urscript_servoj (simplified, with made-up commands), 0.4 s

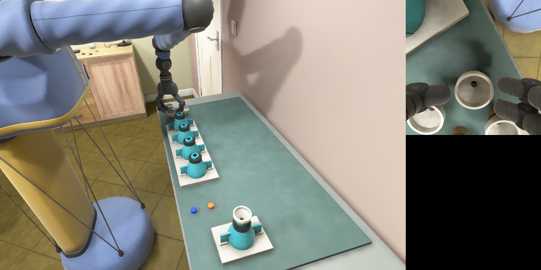R joints 93 0 -113 111 -68 -6 49, 517 176 55, 0 -1 -100, -87 49 0, 51, tips 0 -38 161, 15 36 163, -15 36 163. Torso joints 764. Base. Camera 551 -953 668, 9 81 -58, 99 -16 -6
servoj([1.6162, -0.0078, -1.9713, 1.9340, -1.1869, -0.0994, 0.8584])
rq_move(169)
set_thumb([0.000, -0.038, 0.161])
set_index([0.015, 0.036, 0.163])
set_middle([-0.015, 0.036, 0.163])
set_torso([0.764])
set_base([0.000, 0.000, 0.0000])

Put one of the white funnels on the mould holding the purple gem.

servoj([1.5948, -0.0153, -1.9877, 1.9175, -1.1822, -0.1211, 0.8570])
rq_move(190)
set_thumb([0.000, -0.033, 0.159])
set_index([0.015, 0.029, 0.160])
set_middle([-0.015, 0.028, 0.160])
set_base([0.000, 0.000, -0.0001])
